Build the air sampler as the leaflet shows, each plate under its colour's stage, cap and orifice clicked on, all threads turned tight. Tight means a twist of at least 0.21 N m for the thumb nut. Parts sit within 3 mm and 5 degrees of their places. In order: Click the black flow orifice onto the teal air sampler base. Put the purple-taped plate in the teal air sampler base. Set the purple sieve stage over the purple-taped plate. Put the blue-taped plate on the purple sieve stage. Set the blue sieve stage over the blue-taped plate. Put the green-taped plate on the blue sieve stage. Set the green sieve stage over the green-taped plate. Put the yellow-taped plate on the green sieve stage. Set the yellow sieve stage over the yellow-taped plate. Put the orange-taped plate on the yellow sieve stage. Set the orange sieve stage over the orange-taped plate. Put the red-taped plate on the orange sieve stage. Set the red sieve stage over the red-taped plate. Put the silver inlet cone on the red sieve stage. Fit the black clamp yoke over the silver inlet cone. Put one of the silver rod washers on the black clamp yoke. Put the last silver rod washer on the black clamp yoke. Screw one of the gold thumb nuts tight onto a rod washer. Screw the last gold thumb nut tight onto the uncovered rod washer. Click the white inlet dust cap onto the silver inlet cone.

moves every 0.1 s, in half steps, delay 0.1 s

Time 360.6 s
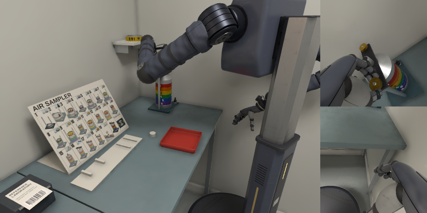C524 R618647519475593472441508580096t515488623i521606624m504606625r487607622l472604602e699553480 L496580565500600500458500409021t515470623i523434625m506435624r490457556l478459551e486555469

hold
hold
Lt502467485i498517494m500516493
Lt501483495i499508498m500508497
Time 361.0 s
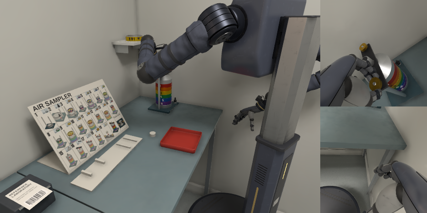C524 R618647519475593472441508580096t515488623i521606624m504606625r487607622l472604602e699553480 L496580565500600500458500409021t515470623i523434625m506435624r490457556l478459551e486555469

Lt500501500i500499500m499500500
Lt500501500i500498500m500499500
L500500500t500502500i500497500m500497500
Lt500503500i500497500m500497500
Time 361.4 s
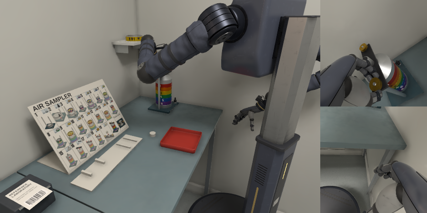C524 R618647519475593472441508580096t515488623i521606624m504606625r487607622l472604602e699553480 L496580565500600500458500409026t514473624i523432625m506432625r490457556l478459551e486555469

Lt500506500i500495500m500495500r500501502l500501501
Lt501505500i500497500m500497500r500501504l500501503
Li500499500r500503505l501502506
Lr500501506
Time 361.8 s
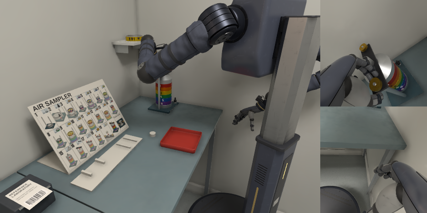C524 R618647519475593472441508580096t515488623i521606624m504606625r487607622l472604602e699553480 L496580565500600500458500409035t515478624i523428625m506428625r490459560l478460554e486555469

hold
Lr500499503l500500502
Lr500500502l500500502
Lr500500502
Ll500500502
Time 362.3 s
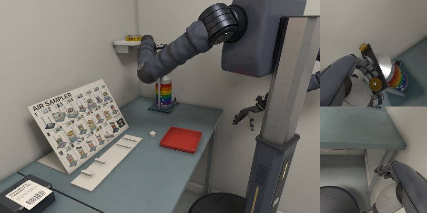C524 R618647519475593472441508580096t515488623i521606624m504606625r487607622l472604602e699553480 L496580565500600500458500409035t515479624i523428625m506428625r490460565l479461559e486555469

Lr500500501
L502502499
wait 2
L499500498500498500500i500500501
L500498500500492500500
